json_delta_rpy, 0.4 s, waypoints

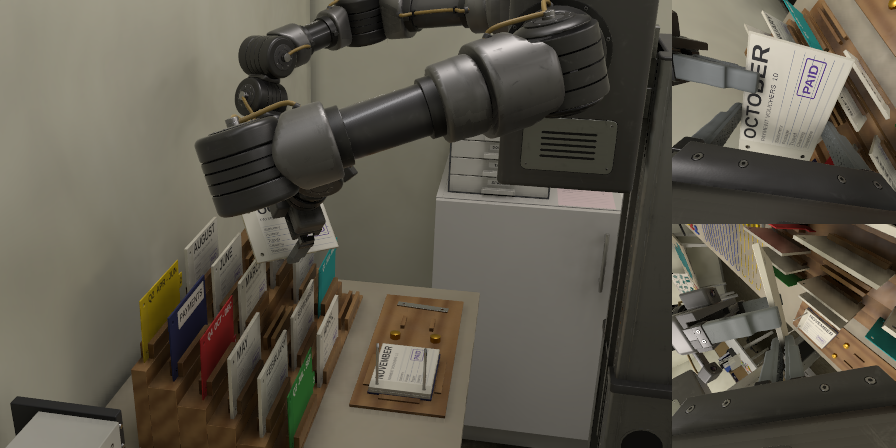R 476 -49 302, -46 57 -68, 43 -53 -73, 5. L 483 8 273, 42 -54 -73, -46 57 -68, 104. Base. Camera 101 1290 830, 21 -90 -38, -98 -22 0

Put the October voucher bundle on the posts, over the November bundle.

{"right": {"position": {"x": -0.6, "y": 0.2, "z": -0.2}, "rotation": {"roll": 0.1, "pitch": 0.0, "yaw": 0.0}, "grip": 0.26}, "left": {"position": {"x": 0.3, "y": -0.1, "z": -0.2}, "grip": 0.87}}
